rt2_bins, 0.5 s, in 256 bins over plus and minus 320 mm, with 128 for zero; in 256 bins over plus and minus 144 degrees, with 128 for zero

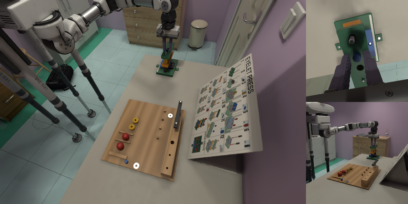R 723 223 164, 0 0 -100, -100 6 0, 23. Base. Camera 852 -489 639, -19 56 -81, 97 26 -5

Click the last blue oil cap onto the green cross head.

0 126 100 136 128 128 132 196 128 128 128
